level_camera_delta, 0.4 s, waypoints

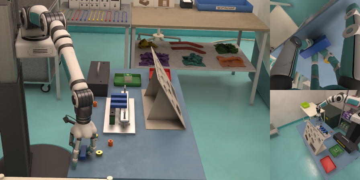R -174 958 1308, 0 100 0, 100 0 2, 23, tips 0 -20 147, 96 -31 142, 11 15 146, -11 15 146, -89 -29 146. Base. Camera 1802, 2 45 89, 100 -4 0

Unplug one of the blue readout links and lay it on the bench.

R501503500500500500485t500508496i500500500m502494498r499495499l499500499 B500500500
